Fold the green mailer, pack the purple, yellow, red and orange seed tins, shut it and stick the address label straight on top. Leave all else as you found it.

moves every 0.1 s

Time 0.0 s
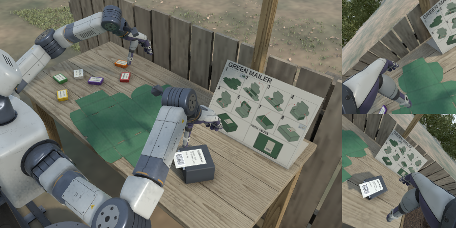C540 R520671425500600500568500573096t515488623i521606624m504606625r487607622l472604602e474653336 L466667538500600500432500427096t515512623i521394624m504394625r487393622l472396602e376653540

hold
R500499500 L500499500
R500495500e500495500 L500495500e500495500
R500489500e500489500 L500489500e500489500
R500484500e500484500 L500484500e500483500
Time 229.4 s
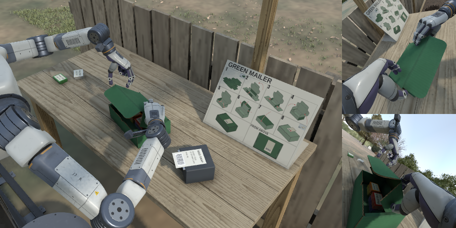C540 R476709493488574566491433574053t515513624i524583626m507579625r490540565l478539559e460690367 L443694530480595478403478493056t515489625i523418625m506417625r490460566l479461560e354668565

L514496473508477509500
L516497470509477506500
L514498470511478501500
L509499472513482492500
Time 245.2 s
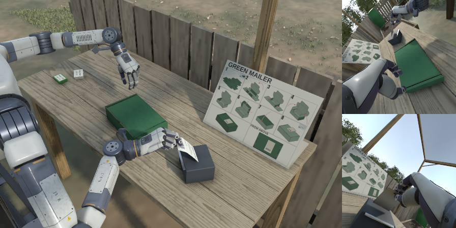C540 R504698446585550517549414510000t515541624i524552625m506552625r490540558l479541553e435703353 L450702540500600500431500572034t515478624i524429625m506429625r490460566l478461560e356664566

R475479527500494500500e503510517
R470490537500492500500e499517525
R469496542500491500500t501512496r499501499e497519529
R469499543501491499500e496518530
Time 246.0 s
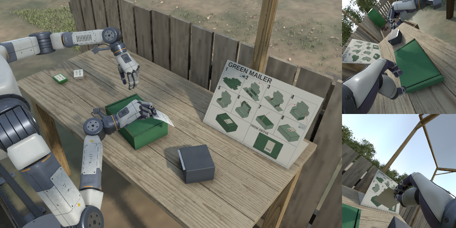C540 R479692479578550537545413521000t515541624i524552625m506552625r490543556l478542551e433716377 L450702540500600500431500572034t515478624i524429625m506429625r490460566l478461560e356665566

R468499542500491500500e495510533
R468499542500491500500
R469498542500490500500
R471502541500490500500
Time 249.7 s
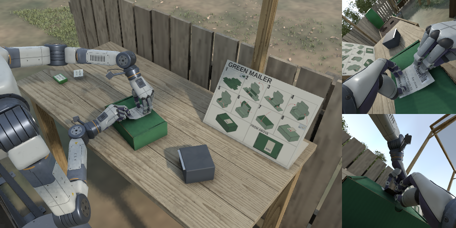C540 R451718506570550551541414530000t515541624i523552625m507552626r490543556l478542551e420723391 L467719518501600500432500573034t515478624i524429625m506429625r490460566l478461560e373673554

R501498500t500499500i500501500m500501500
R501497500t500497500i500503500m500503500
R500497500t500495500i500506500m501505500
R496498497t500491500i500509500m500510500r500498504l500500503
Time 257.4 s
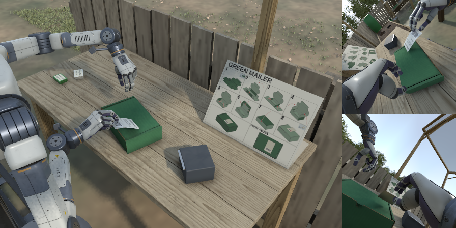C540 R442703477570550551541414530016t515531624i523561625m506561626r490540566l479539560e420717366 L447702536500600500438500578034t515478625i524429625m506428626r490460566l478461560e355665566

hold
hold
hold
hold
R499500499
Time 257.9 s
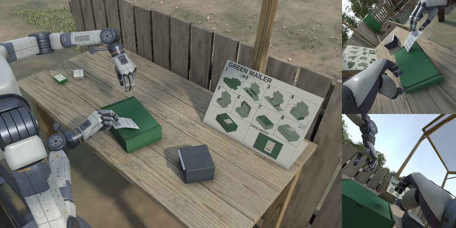C540 R442703477570550551541414530016t515531624i523561625m506561626r490540566l479539560e420717366 L447702536500600500438500578034t515478625i524429625m506428626r490460566l478461560e355665566

hold
hold
Rt500500501
hold
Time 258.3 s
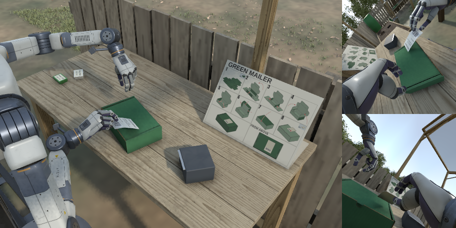C540 R442703477570550551541414530016t515531624i523561625m506561626r490540566l479539560e420717366 L447702536500600500438500578034t515478625i524429625m506428626r490460566l478461560e355665566

R500500505
R502499517
R505499529
R506499535500501500500
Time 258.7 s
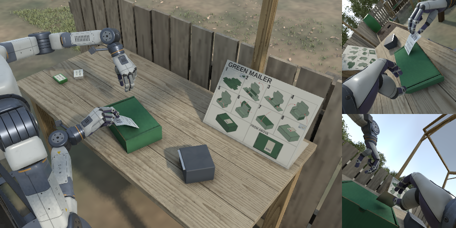C540 R443703484570550551541414529016t515531625i523561625m506561626r490540566l479539560e419720373 L447702536500600500438500578034t515478625i524429625m506428626r490460566l478461560e355665566

R506500535e500510538
R505499534e501507536
R505501531500500500500e500505532
R504506525e499504524
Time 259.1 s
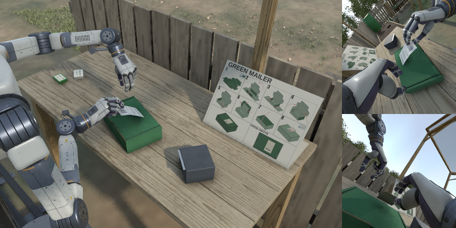C540 R446703498571550550541414529016t515531625i523561625m506561626r490540566l479539560e419723388 L447702536500600500438500578034t515478625i524429625m506428626r490460566l478461560e355665566

R503510518499500501500t500500499e499502516
R501513508498500503500e498501507
R500514501497500504500e497500501
R499513499496500506500e496501499
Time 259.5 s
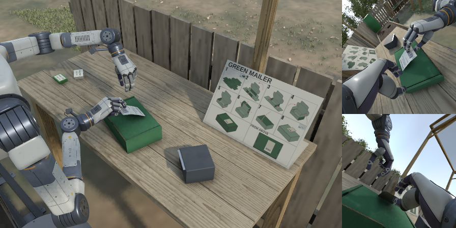C540 R446708503569554548544416531016t515531624i523561625m506561626r490540566l479539560e418724392 L447702536500600500438500578034t515478625i524429625m506428626r490460566l478461560e355665566

R499512499495500507500e496501501
R499511500494500508500
R500510500494500508500
R501509500495500508500
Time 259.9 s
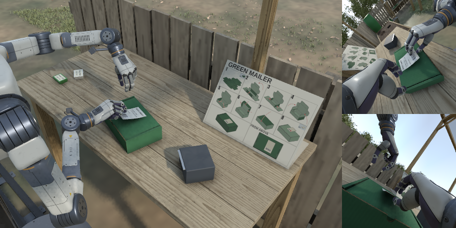C540 R446713502562565544553424537016t515531624i523561625m506561626r490540566l479539560e417725393 L447702536500600500437500578034t515478625i524429625m506428626r490460566l478461560e355665566

R501509500495500507500
Rt500500501
R500501500499500501500
hold
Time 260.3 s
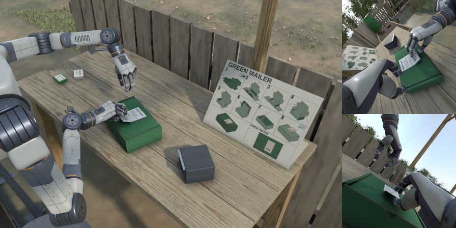C540 R446716502558571541558429541016t515530625i523561625m506561626r490540566l479539560e416725393 L447702536500600500437500578034t515478625i524429625m506428626r490460566l478461560e355665566

R500500500
hold
L502501496499501501500
L507507484496505505500
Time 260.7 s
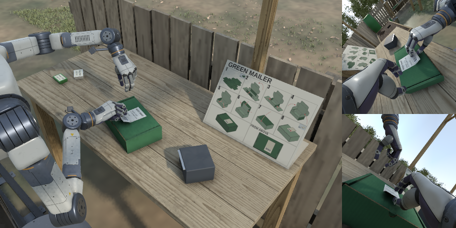C540 R446716502558571541558429541016t515531625i523561625m506561626r490540566l479539560e416725393 L448702535499600499438500578034t515478625i524429625m506428626r490460566l478461560e356665566

L512513473493508509500e531503487
L514515467491509511500
L514515467491509511500
L512515467491510511500
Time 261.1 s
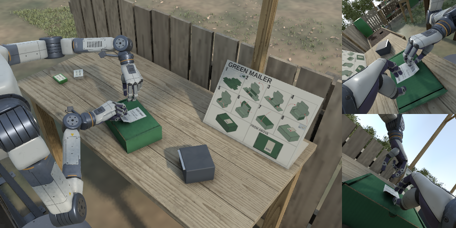C540 R446716502558571541558429541016t515531625i523561625m506561626r490540566l479539560e416725394 L452708522484598489448502585034t515478625i524429625m506428626r490460566l478461560e370667558

Rt499500499 L512515468491509510500
L511516472492508509500
L509518478494506507500
Rt500499500 L505517488497503503500
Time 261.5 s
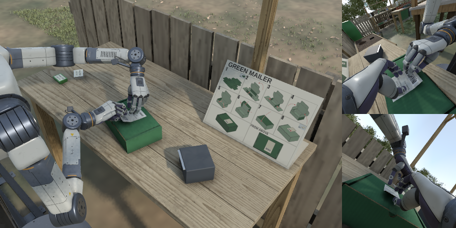C540 R446716502558571541558429541016t515531624i523561625m506561626r490540566l479539560e416725394 L456715510469593480458505591034t515478625i524429625m506428626r490460566l478461560e383671547

L501515497
L499513501
L500511500
hold
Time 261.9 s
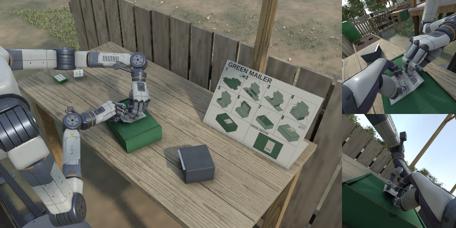C540 R446716502558571541558429541017t515530624i523561625m506561626r490540566l479539560e416725393 L457719509469593479459506591034t516478624i524429625m507429625r490460566l478461560e384673545

Rt500501500
L499509501t499499500m500499500
Lt498499500
Rt500501500 Lm499499500
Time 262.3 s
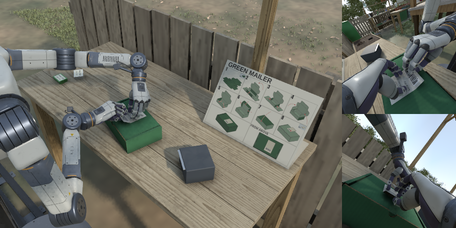C540 R446716502558570541558429541017t515530625i523561625m506561626r490540566l479539560e416725393 L457719509469593480459506591034t516478624i524429625m507429625r490460566l478461560e384673545

L500506501t497499500
Rt500502500 L502498502m499500501
R501501501 L506491504
L514491509
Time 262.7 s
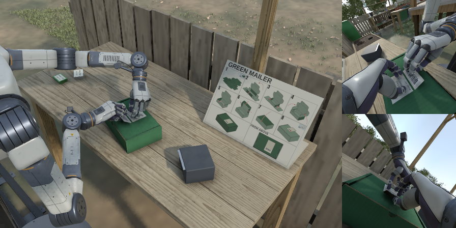C540 R446716502558571541558429541015t515532624i523561625m506561626r490540566l479539560e416725393 L458717510469593480459506591034t514477624i524429625m506428626r490460566l478461560e385672545

L517496511t501500500
L513504508
L507509504
L502512502
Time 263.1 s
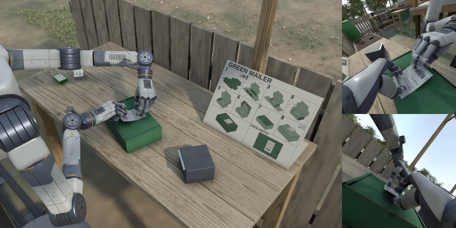C540 R446716502558571541558429541014t515532624i523561625m506561626r490540566l479539560e416725394 L463718513469593480459506591033t515477624i524429625m506428626r490460566l478461560e391669539

L500511501
hold
L500510501t499501500
hold
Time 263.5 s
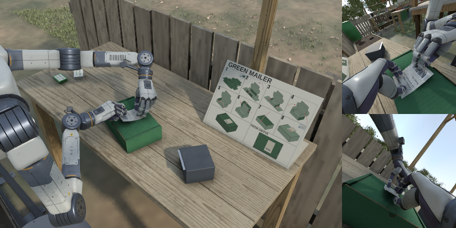C540 R446716502558570541558429541014t515532624i523561625m506561626r490540566l479539560e416725393 L463719513469593480459506591033t516477624i524429625m507429625r490460566l478461560e392669538

hold
R503501502496500506500
R505501503492500511500 Lt498501501
R505501504491500513500
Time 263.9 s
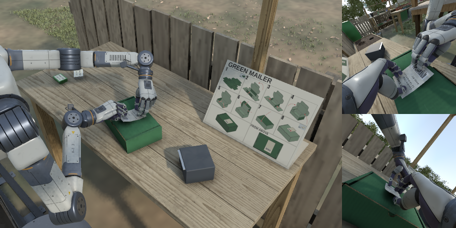C540 R446716502552577537563436544014t515532624i523561625m506561626r490540566l479539560e416725396 L463719513469593480459506591033t516477624i524429625m507429625r490460566l478461560e392669538

R505502504491500514500e504499520
R505502504490500514500e513497521
R505501503490500513500e520494522 Lt497502500
R505501503491500513500e522492521 Le499500501
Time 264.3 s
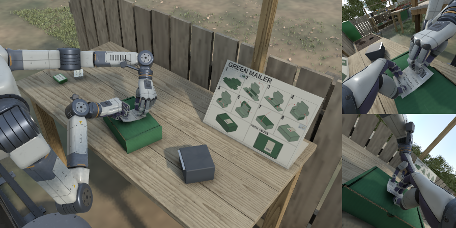C540 R447717503536590525574456552014t515532624i523561625m506561626r490540566l479539560e420724405 L463719513469593480459506591033t516477624i524429625m507429625r490460566l478461560e392669538

R505502503491500513500e522491521
R505502504490500513500e515492522
R505502504490500513500e506494523
R505502503490500514500e502494523 L499510502500500501500t496502500m499499501
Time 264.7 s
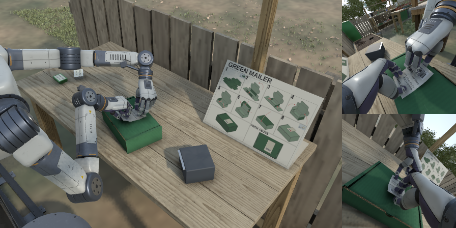C540 R448718504518598512580478556014t515532624i523561625m506561626r490540566l479539560e427721414 L463719513469593480459506591033t516478624i524429625m507429625r490460566l478461560e392668539

R505502503491500513500e502495521
R503502502494500508500e502496513
Lt496502501m498500502
Lt495502501
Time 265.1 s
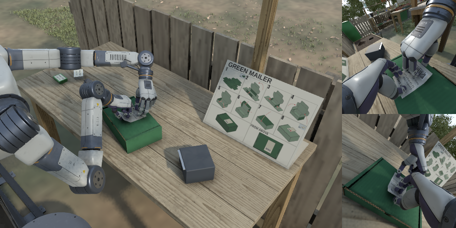C540 R448718504505600504582494557015t515532624i523561625m506562626r490540566l479539560e427719419 L463719513469593480460506591033t516477624i524429625m506429625r490460566l478461560e392668538

hold
Lm499499501
Rm500499499
R503502502
hold
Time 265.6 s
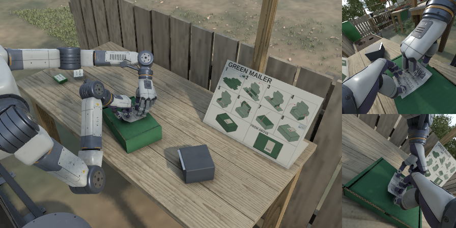C540 R448719504506600504582493557014t515532624i523561625m506561625r490540566l479539560e427719419 L463718513469593480460506591033t515477625i524429625m506429625r490460566l478461560e392668539

R503502502
Lt495503500
Lm500499501
hold
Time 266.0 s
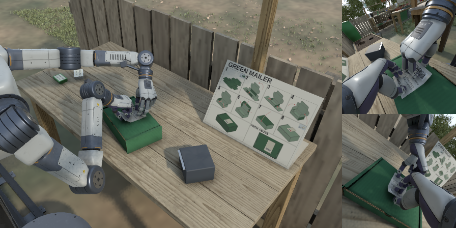C540 R448719504506600504582493557014t515532624i523561625m506561625r490540566l479539560e427719419 L463718513469593480460506591033t515477625i524429625m506429625r490460566l478461560e392668539

R501500501
R500499500
R499498499 Lt495503499
R498498499
